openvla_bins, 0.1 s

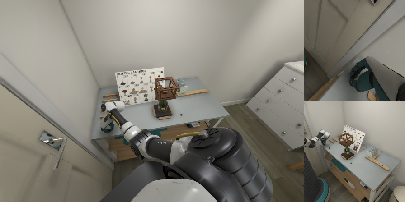R -307 212 780, -2 68 73, -90 32 -31, 7, tips 15 35 124, 24 56 125, 6 57 125, -10 41 58, -22 41 52. Base. Head -41 46. Camera 1476, 1 -68 -73

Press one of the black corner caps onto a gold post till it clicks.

130 126 127 128 129 129 0 128 128 128 128 128 128 128 128 128 128 128 128 128 128 128 128 128 128 128 128
